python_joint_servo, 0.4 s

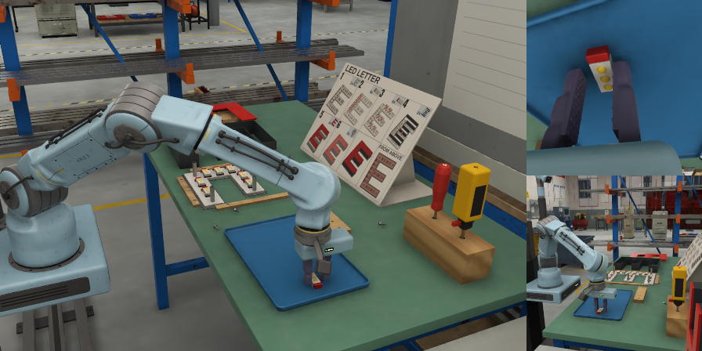R joints 57 53 31 72 -48 73 -131, 533 -419 20, 1 0 -100, -100 5 -1, 25. Torso joints 441. Base. Camera 124 -1144 622, 35 83 -42, 92 -39 1
arm.servo_j([1.001, 0.922, 0.538, 1.254, -0.831, 1.272, -2.292])
arm.gripper.move(0.025)
torso.move(0.441)
base.move(0.000, 0.000, 0.000)

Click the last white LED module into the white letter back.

arm.gripper.move(0.000)
